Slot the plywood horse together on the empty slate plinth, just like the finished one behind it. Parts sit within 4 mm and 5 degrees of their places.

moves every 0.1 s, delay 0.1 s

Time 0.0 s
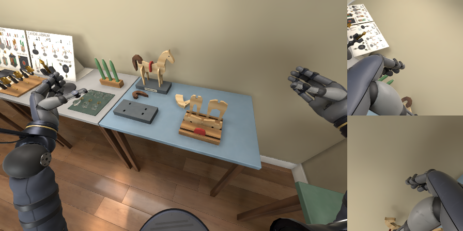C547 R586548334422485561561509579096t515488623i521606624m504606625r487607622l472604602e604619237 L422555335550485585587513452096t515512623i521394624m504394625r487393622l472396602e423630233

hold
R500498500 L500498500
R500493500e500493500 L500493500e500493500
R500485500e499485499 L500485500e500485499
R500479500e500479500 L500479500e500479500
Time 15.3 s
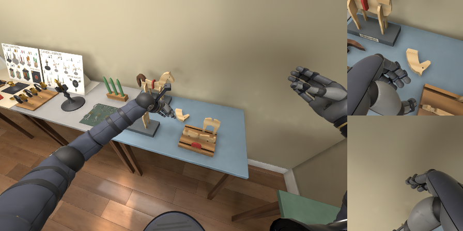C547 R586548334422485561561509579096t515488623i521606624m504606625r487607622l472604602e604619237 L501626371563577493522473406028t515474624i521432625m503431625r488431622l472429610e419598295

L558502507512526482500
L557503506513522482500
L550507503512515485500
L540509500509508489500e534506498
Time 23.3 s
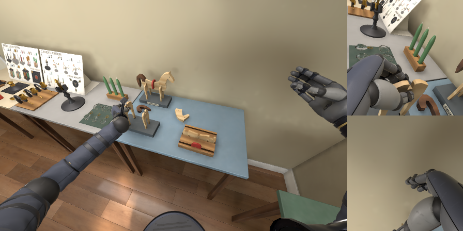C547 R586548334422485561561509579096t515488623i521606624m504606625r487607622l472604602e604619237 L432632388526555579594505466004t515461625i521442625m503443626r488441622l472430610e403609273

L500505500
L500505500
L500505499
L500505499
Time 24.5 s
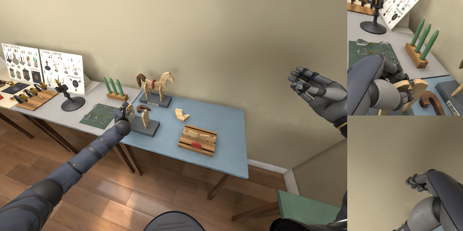C547 R586548334422485561561509579096t515488623i521606624m504606625r487607622l472604602e604619237 L432638388526555579594505466004t516461625i521442625m503443626r488441622l472430610e404611272

hold
R496507509498500497500t500506501i500494501m500493500r500493500l500495503 Lt498498499i500505499m501503499
R491515519495499494500t500512501i500488501m500488500r500488500l500491505 Lt499500500i500501500m500501500
R486525529492498491500t500512501i500486501m500488500r500488500l501491504 L500502500t500501500i500499500m500499500r500499500l500499500
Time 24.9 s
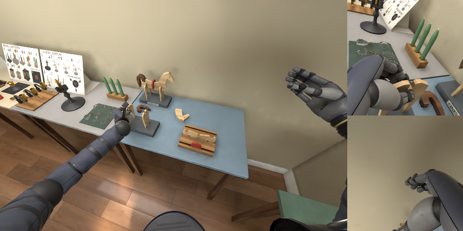C547 R585550337422488561561508579094t515492624i521601625m504602625r488602622l472601604e604619238 L432638388526555579594505466005t516462625i521442625m504443626r488441622l472430610e404611272

R482534534490497488500t500512500i500489500m500488500r500488500l501490504 L499501498t500501500i500497500m499497500r500497500l500497500
R478542533490497486500t500512500i500489500m500488500r500488500l500492503 L498497494t500502500i500496500m500496500r500495500l500495500e493497497
R476547529490496485500t500512500i500489500m500488500r500488500l500486502 L496492489t500508499i500494500m500494500r500493500l500493500
R474549523490495484500t500512500i500489500m500488500r500488500l500487500 L494486483t500510499i500492500m500493500r500494500l500494500
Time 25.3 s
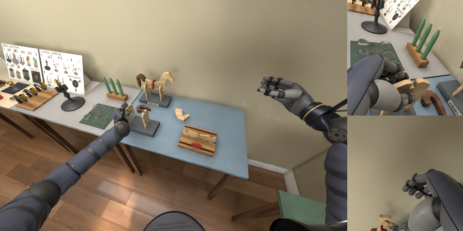C547 R576567350419510558558509581062t515508624i521585626m504586625r488586622l472589609e609615242 L432637386526555579594505466011t516465625i521438625m503439626r488437622l472426610e403610271

R473550519491495484500t500511500i500488500m500488500r500488500l500490499 L493483477t499507499i500496500m500495499r500497500l500498500
R473553515492494484500t500509500i500488500m500488500r500488500l500490500 L493478471i500499500l501503500
R473554512492493484500t500509500i500494500m500495500r500495500l500495500 L494474466m501500500r500501500l501505500e476491480
R473554508492493484500t500503500i500495500m500495500r500495500l500495500 L497471461l500506500e476489480
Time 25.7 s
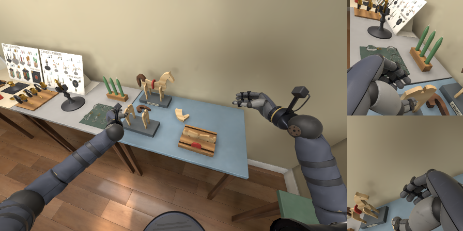C547 R565590357420536547553505585034t515521625i521570626m504570625r488570622l472573609e610614247 L429629375526555579594505466025t515473624i521433625m503433625r488432622l472424610e396609264

R473555504493492483500t500503500l500497500 L500470459l500506500e478489480
R474556501494491483500t500503499i500497499m500499499 L502472462e483490483
R476556499494491484500t501513497i500493498m500497499 L503475468e487492487
R477556497494492485500t500503500i500498500m500499500 L502483479e492494492
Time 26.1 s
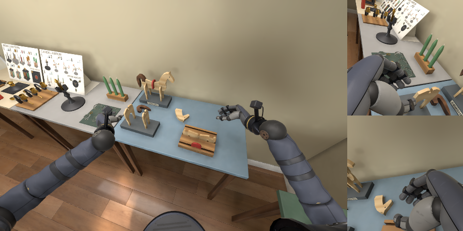C547 R553615358427559533543502590025t515526624i521565625m504568625r488567622l472569609e609615250 L430617359526555579594505466024t515473624i521433625m504434625r488433622l473431610e387604256

R478555496495492486500t501508498i500496499m500497499 L501491489
R480547496497493488500t499495502i500504501m500500501 L501497496
R483537498498495492500t499496501
R489523500499498496500m500501501
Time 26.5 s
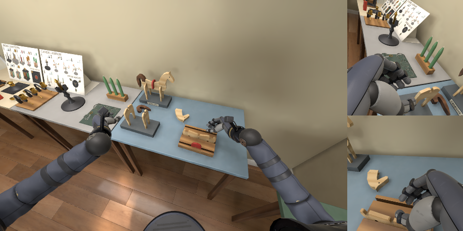C547 R545637356437574522533500595019t515531624i521564625m504566625r488567622l472569609e605618252 L430614354526555579594505466024t515473624i521433625m504434625r488433622l473431610e385603253

R494511501t500498500
R498503500
R499501500
hold
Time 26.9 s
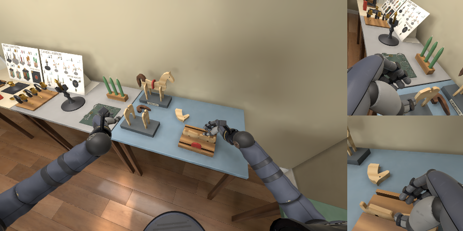C547 R542642356438576521532500595024t515527624i521566626m504566626r488567622l472569609e602620252 L430614354526555579594505466024t515473624i521433625m504434625r488433622l473431610e385603253

hold
R496504501
R491510502
R487516504
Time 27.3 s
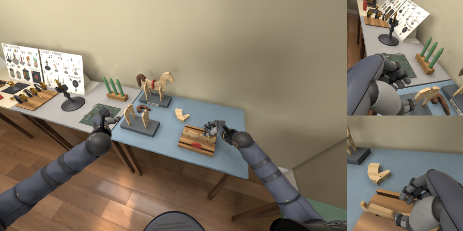C547 R541643356438576521532500595024t515527624i521566626m504566626r488567622l472569609e601620252 L430614354526555579594505466024t515473624i521433625m504434625r488433622l473431610e385603253

R485518506
R485518505
R487516504
R490513504500500499500
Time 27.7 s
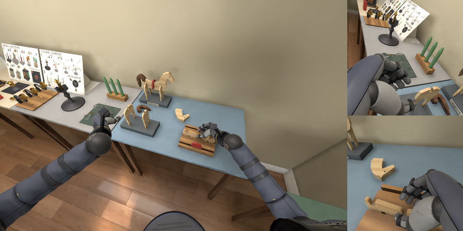C547 R535651358438576521532500595024t515527624i521566626m504566626r488567622l472569609e595624253 L430614354526555579594505466024t515473624i521433625m504434625r488433622l473431610e385603253

R492511503
R494508502
R496504501
hold
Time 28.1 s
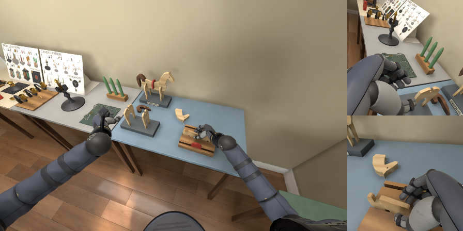C547 R532655360439576521532500595024t515527624i521566626m504566626r488567622l472569609e591626254 L430614354526555579594505466024t515473624i521433625m504434625r488433622l473431610e385603253

hold
R500500500
hold
Rt501508500i500496500m500494500r500495500l500501500
Ri501494499m500495500
Rt501509500i501493499m500495500r500495500
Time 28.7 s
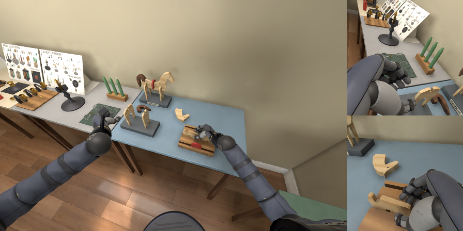C547 R531655360439576521532500595021t515529624i521565626m504565626r488566622l472569609e590626254 L430614354526555579594505466024t515473624i521433625m504434625r488433622l473431610e385603253

Rt501508500i500493499m500494499r500496500
Ri499493499m500494499r500497500
Rt500507499i499493498m500493498
Rt500511497i499492497m500493498
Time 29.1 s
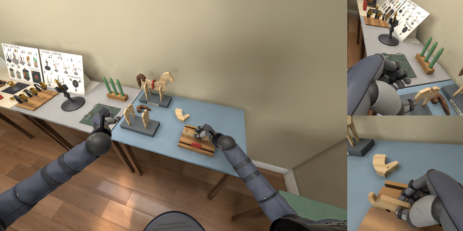C547 R531655360439576521532500595006t516537625i521558625m504558625r488560622l472570609e590626254 L430614354526555579594505466024t515473624i521433625m504434625r488433622l473431610e385603253

Rt500512496m500492497
Rt499513496m500492496
Rm501491495
Rt499515495
Rt498515495
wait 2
R500495500
R500489500
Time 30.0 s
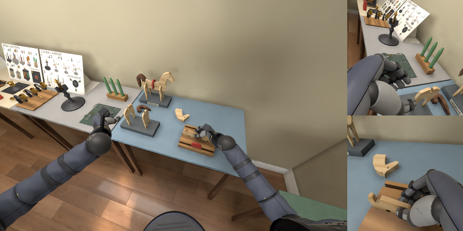C547 R531655360439576521532500595004t515537625i521556624m504556625r488559622l472570609e590626254 L430614354526555579594505466024t515473624i521433625m504434625r488433622l473431610e385603253

R500481500
R499475500e507496507
R495471502
R489470504
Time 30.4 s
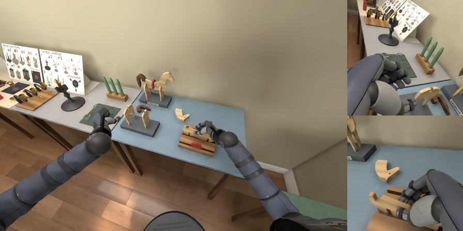C547 R531646360439576521532500595004t514537625i521556624m504556625r488559622l472570609e591625256 L430614354526555579594505466024t515473624i521433625m504434625r488433622l473431610e385603253

R476468507
R464467511500499501500
R455468514
R451470515
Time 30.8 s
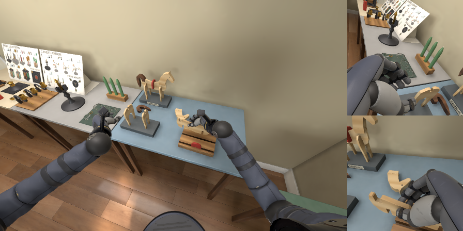C547 R519633363438576520531500595004t514537625i521556624m504556625r488559622l472570609e585625265 L430613354526555579594505466024t515473624i521433625m504434625r488433622l473431610e385603253

R448472516e459497536
R447474516e471487542
R446475516e484477548
R446477516500500501500e489469551
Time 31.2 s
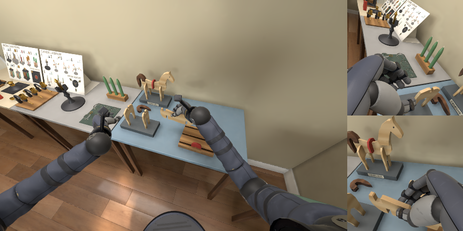C547 R497621370438576520531500595004t514537625i521556624m504556625r488559622l472570609e570623281 L430613354526555579594505466024t515473624i521433625m504434625r488433622l473431610e385603253

R446479517e486464550
R446481517e473468540
R445482517501499500500e459475528
R443484516501499501500e451478519
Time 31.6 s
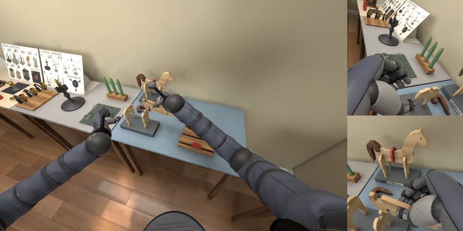C547 R473613377437575520531500595004t514537625i521556624m504556625r488559622l472570609e561609301 L430614354526555579594505466024t515473624i521433625m504434625r488433622l473431610e385603253

R443488516e455471520
R445492516e463461524
R454499514e471461520
R464506511e476469512
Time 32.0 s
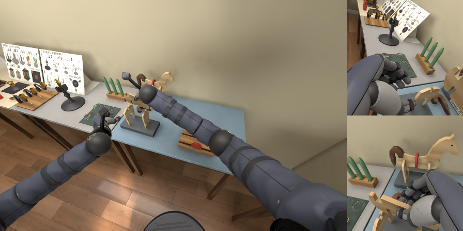C547 R449608383437575521530499595004t514537625i521556624m504556625r488559622l472570609e542596310 L430613354526555579594505466024t515473624i521433625m504434625r488433622l473431610e385603253

R479513507e485481506
R491516503e495491503
R498513501e501496502
R500508500e502497502
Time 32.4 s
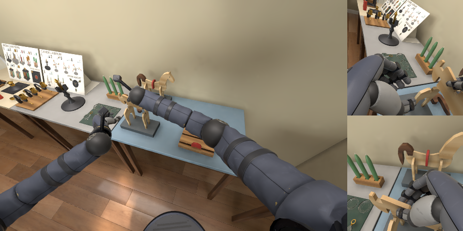C547 R441613386437575521530499595004t514537625i521556624m504556625r488559622l472570609e535587314 L430614354526555579594505466024t515473624i521433625m504434625r488433622l473431610e385603253

hold
hold
hold
hold
R500500500500499500500
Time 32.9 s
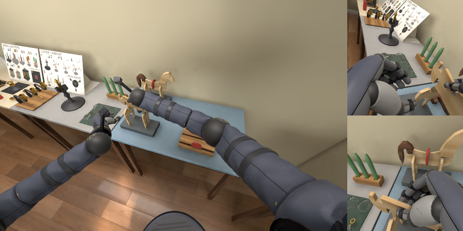C547 R441615386436574521530500595004t514537625i521556624m504556625r488559622l472570609e535586314 L430614354526555579594505466024t515473624i521433625m504434625r488433622l473431610e385603253

R500502500499497499500
R501504501497496499500e503493504
R501505501498497499500e503492505
R501505500e502495503
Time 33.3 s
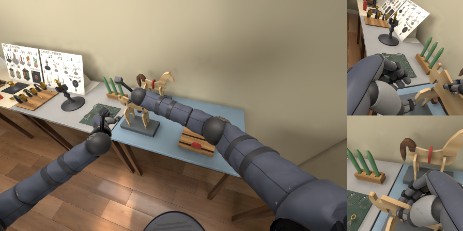C547 R441616386436575516526502596004t514537625i521556624m504556625r488559622l472570609e536585315 L430614354526555579594505466024t515473624i521433625m504434625r488433622l473431610e385603253

R501505499e502497502
R500505500e501496502
R500505500e501496502
R500505500e501496502
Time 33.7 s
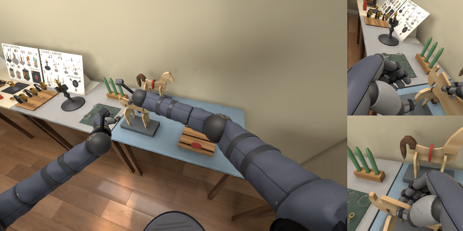C547 R441618386437576516526501597004t514537625i521556624m504556625r488559622l472570609e537583316 L430614354526555579594505466024t515473624i521433625m504434625r488433622l473431610e385603253

R501505500e501497502
R501505500e500498501
R500505500e500497501
R500505499e500496502
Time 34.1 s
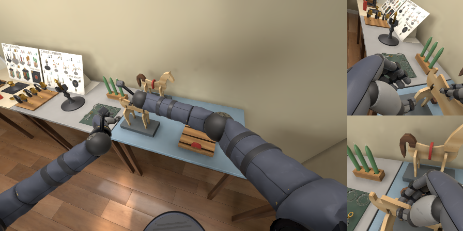C547 R441621386437576516526501597004t514537625i521556624m504556625r488559622l472570609e537582317 L430613354526555579594505466024t515473624i521433625m504434625r488433622l473431610e385603253

R500505499e500496502
R500504500e500496501
R500505500e499496501
R500505499e499497501
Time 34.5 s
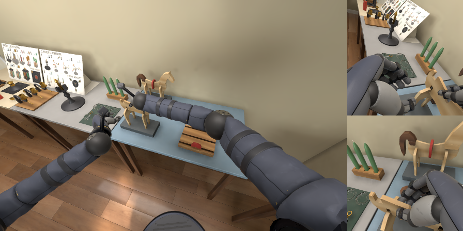C547 R441623386437576516526501597004t514537625i521556624m504556625r488559622l472570609e537580317 L430613354526555579594505466024t515473624i521433625m504434625r488433622l473431610e385603253

R500505500e499499500
R500505500
R500505500
R501505499
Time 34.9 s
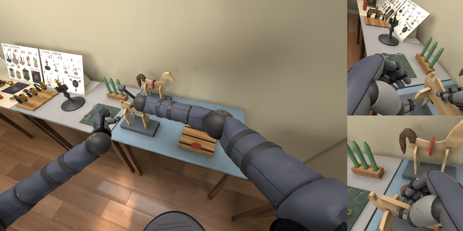C547 R441625386437576516526501597004t514537625i521556624m504556625r488559622l472570609e536580317 L430614354526555579594505466024t515473624i521433625m504434625r488433622l473431610e385603253

R501505499
R501506500
R500505500
R500505500
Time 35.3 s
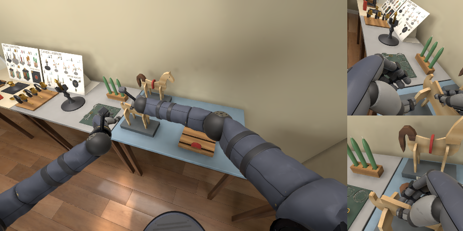C547 R441628386437576516526502597004t514537625i521556624m504556625r488559622l472570609e536581317 L430614354526555579594505466024t515473624i521433625m504434625r488433622l473431610e385603253

R500505500
R500505500
hold
hold
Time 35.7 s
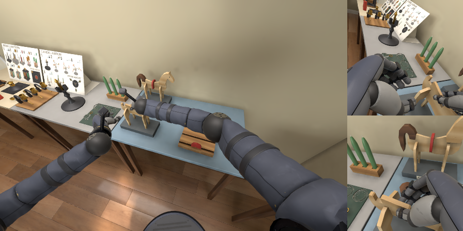C547 R441629386436575516526501597004t514537625i521556624m504556625r488559622l472570609e535582316 L430613354526555579594505466024t515473624i521433625m504434625r488433622l473431610e385603253

hold
Li500499500
Lt500508502i499490503m500506496r500504498l500501499
Lt500522502i497476502m501519479r501518486l503512495
Lt500532500i495469499m501521463r502526467l506527480
Lt500530497i495473496m501514462r502519457l506528462
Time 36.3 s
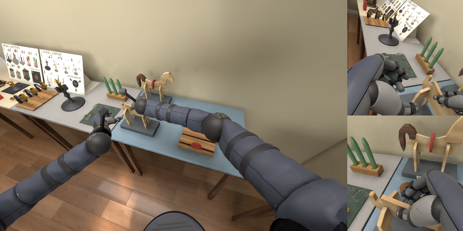C547 R441629386436575516526501597004t514537625i521556624m504556625r488559622l472570609e535582316 L430614354526555579594505466041t515488627i520415628m505449611r488447612l475440606e385603253

Li498485496m500502476r501506463l501515460
Li498494498m501500487r501501482l501503476
Lm501500493r500501493l501498490
Lr500500498l500499497
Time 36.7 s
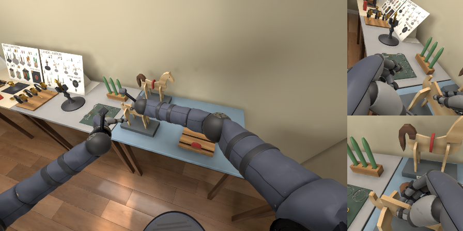C547 R441629386436575516526501597004t514537625i521556624m504556625r488559622l472570609e535582316 L430614354526555579594505466071t515512623i516396624m506456577r490460569l478462563e385603253

Lr500499497l500499497
Rt499503499i500497499m500498499 Lt500488502i500509502
Rt500499500i500499500m500499500 Lt500484502i500512502
Rt500499500i500502500m500501500r500502500l500502500 Lt500486501i500512501
Rt500498500i500503500m500503500r500503500l500503500 Lt500491500i500511500
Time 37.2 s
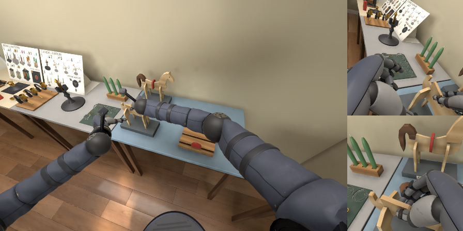C547 R441629386436576516526501597006t515535625i521556624m504556625r488559622l472570609e535582316 L430614354526555579594505466057t515502625i515403626m507456574r490460566l478461560e385603253

Rt500497500i500504500m500504500r500505500l500505500 Lt500492499i500511499
Rt500491499i500508500m500508500r500508500l500508500 Lt500490500i500511500
Rt500493499i500508501m500507500r500505500l500505500 Lt500490500i500512500
Ri500504501l500501500 Lt500490500i500512500
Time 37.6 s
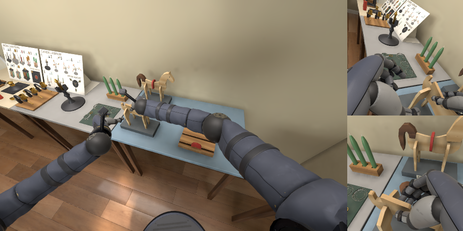C547 R441630386437576516526501597015t515531625i521562624m504561625r488565622l472576609e535582316 L430614354526555579594505466037t515489625i515417625m507456574r490460566l478461560e385603253

Rl500496500 Lt500492500i500512500
Rt501500500l500494500 Lt500491500i500505500
Rm500501500l500493500 Lt500495500i500505500
Ri500501500 Lt501495499i501507499
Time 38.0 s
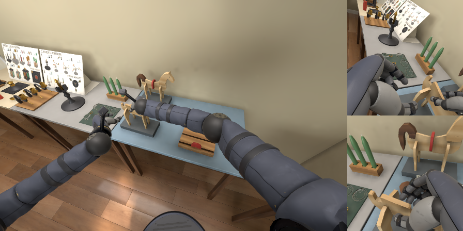C547 R441630386437576516526501597024t515527624i521566625m504566625r488567622l472574609e535582316 L430614354526555579594505466019t515478625i515431626m507456574r490460566l478461560e385603253

Lt500497500i500502500
Lt500492498i500506498m500500499r500500499
R501500500 Lt499499500i499498500m499500500r499500500
R502499499 Lt500501500
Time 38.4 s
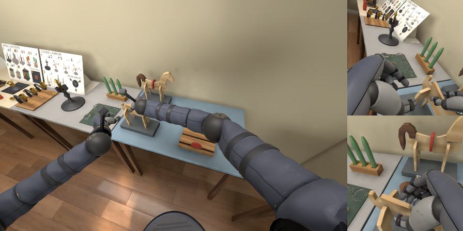C547 R441630386437576516526501597024t515527625i521567625m504566625r488567622l472569609e535582316 L430614354526555579594505466011t515472624i515436625m507456574r490460566l478461560e385603253

R505494498 Lm500500501
R510488497
R516481495 L506501500497502501500r501500500
R522475493e531490510 L515504500492506503500
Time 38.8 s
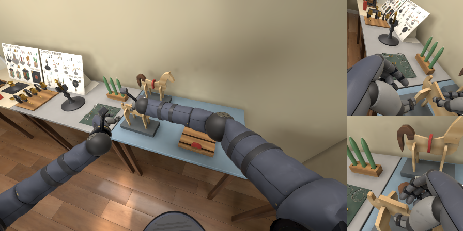C547 R443627385437576516526501597025t515527625i521567625m504566625r488567622l472569609e539582317 L430614354526555579594505466012t515473624i515434625m506456574r489460566l478461560e385603253

R528468493e537486510 L528508500486512505500
R534463493e542485508 L540513500481518506500
R539460492e545483506 L548516501478523506500
R544459492e549481503 L552518501479527505500
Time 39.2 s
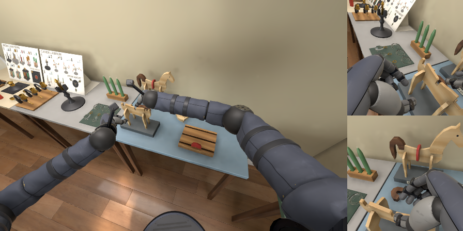C547 R455615382437576516526501596025t515527625i521567625m504566625r488567622l472569609e554577321 L441618354534571562587502450012t515473624i515434625m506456574r490460566l478461560e387602260

R548461492e549481500 L554518500482530502500
R551465492e552482495 L554519500485533499500
R553470491e551484491 L553519500489534496500
R555474492e552486486 L553520500494535493500
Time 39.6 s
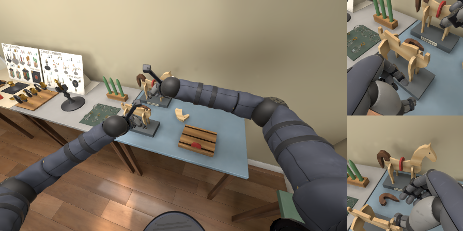C547 R474599379437576516526501596025t515527625i521567625m504566625r488567622l472569609e575569321 L465626353549584522558487419012t515473624i515434625m506456574r490460566l478461560e393601272

R554481492e550489482 L553521500499534491500
R549487492 L553521499503533488500
R537494494 L553522498507532486500
R522499496 L552523498510529484500
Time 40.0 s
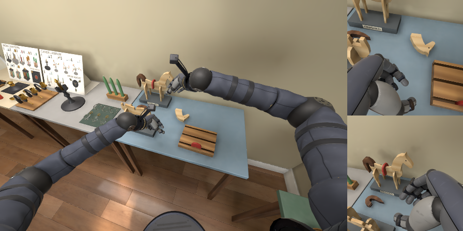C547 R497590376437576516526501596025t515527625i521567625m504566625r488567622l472569609e596565315 L488635352562578490509480402012t515473624i515434625m506456574r490460566l478461560e400601279

R510500499 L546522498511522485500
L538521497510515488500
R500500500 L527517497507509492500
L516510497503504496500
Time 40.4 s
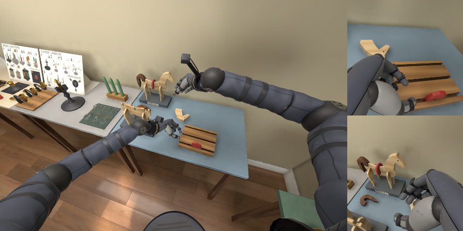C547 R503589375437576516526501597025t515527625i521567625m504566625r488567622l472569609e601565311 L509643351571567477473496404012t515473624i515434625m506456574r490460566l478461560e410606282

L507505498501501498500
hold
hold
hold
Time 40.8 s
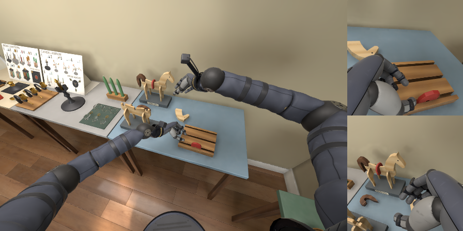C547 R503589375437576516526501597025t515527625i521567625m504566625r488567622l472569609e601565312 L513646350573565476469500405012t515473624i515434625m506456574r490460566l478461560e414608282

hold
L505504498
L510509496
L515513494
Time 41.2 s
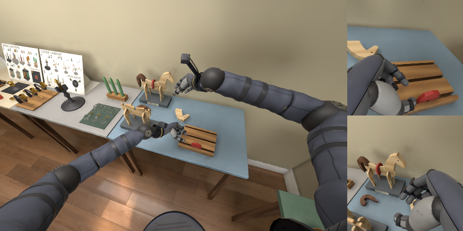C547 R503589375437576516526501597025t515527625i521567625m504566625r488567622l472569609e601565312 L515648349573565476469500405012t515473624i515434625m506456574r490460566l478461560e414608282

L517516494
L517516494
L515514495
L513511496
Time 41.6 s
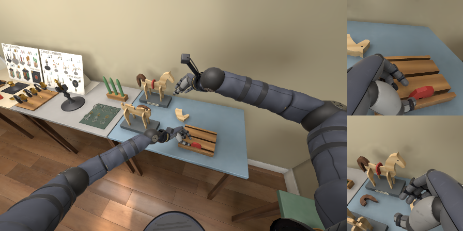C547 R503589375437576516526501597025t515527625i521567625m504566625r488567622l472569609e601565312 L521654347573564476469500405012t515473624i515434625m506456574r490460566l478461560e420612282

L511509496
L507506497
L504504498
hold
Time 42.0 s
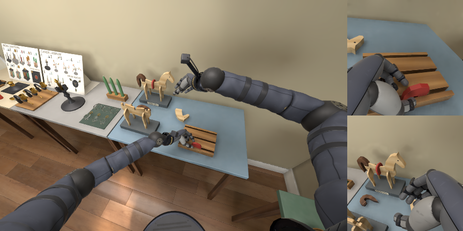C547 R503589375437576516526501597025t515527625i521567625m504566625r488567622l472569609e601565312 L525657346573565476469500405012t515473624i515434625m506456574r490460566l478461560e424614281

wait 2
Lt500496500i500504500
hold
Lt500496500i501504500
Lt500496500i501504500
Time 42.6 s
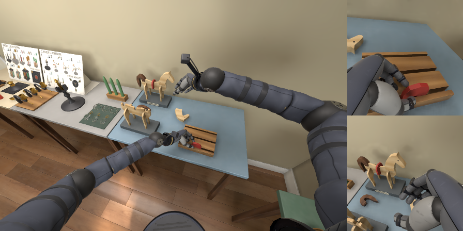C547 R503589375437576516526501597025t515527625i521567625m504566625r488567622l472569609e601565312 L526658346573565476469500405008t515470624i515437625m506456574r490460566l478461560e425614281

Li501504500
Lt500496500i500504500
Lt500496500i500504500
Lt500496500i500504500
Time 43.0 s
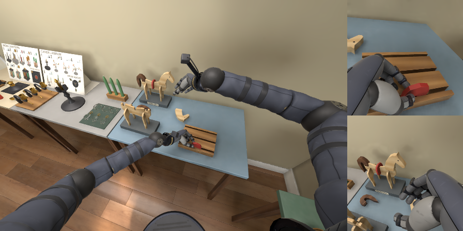C547 R503589375437576516526501597025t515527625i521567625m504566625r488567622l472569609e601565312 L526658346573565476469500405002t515466624i516441625m506456574r490460566l478461560e425614281

Lt500501500
Lt500496498i501505498m500500499
Lt501490496i502509496m500500497r500500497l501500497
Lt501485495i502512495
